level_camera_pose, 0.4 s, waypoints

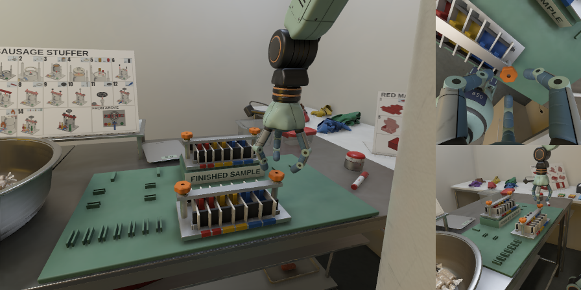R 150 222 482, 1 100 1, 93 -1 38, 60, tips 0 -38 146, 33 19 146, -33 19 147. Base. Camera 1225, 1 35 94, 100 -2 0
R538555371501600501593499538060t500500500i500500500m500500500 B500500500

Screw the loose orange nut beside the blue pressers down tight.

R540538362500600500593500537060
